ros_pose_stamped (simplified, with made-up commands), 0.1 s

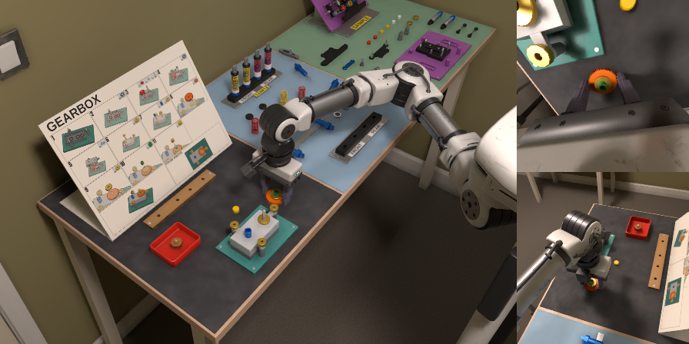R 639 226 13, 0 0 -100, 98 21 0, 50. Camera -7 815 952, 55 -45 -70, -64 -77 0
pose: {position: {x: 0.6387, y: 0.2265, z: 0.0128}, orientation: {x: 0.627, y: 0.779, z: 0.000, w: 0.001}}
gripper: {position: 0.0499}

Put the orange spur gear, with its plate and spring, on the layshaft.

pose: {position: {x: 0.6385, y: 0.2266, z: 0.0131}, orientation: {x: 0.627, y: 0.779, z: 0.000, w: 0.001}}
gripper: {position: 0.0298}
